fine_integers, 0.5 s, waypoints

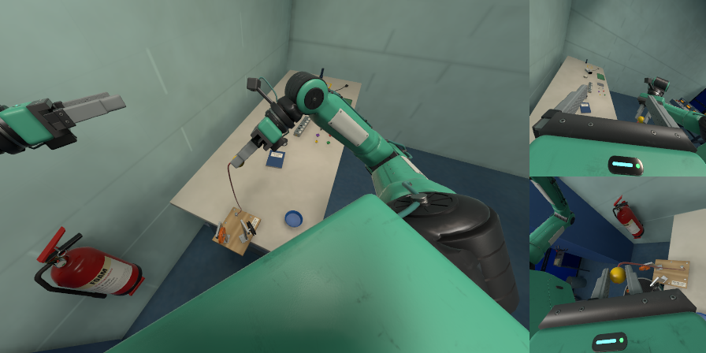R 412 -131 1353, 7 78 -62, 74 -46 -49, 29. L 541 57 1492, 29 -95 -7, -91 -30 29, 110. Camera 121 -38 1667, 54 -31 -79, -50 -87 0
41202,-13064,135256,-21114,-8994,-5293,2871,54061,5730,149208,15743,-8413,11772,11000

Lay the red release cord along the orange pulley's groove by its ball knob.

32162,4037,128969,-17541,-12634,-2294,2514,54075,5796,149211,15732,-8419,11780,11000
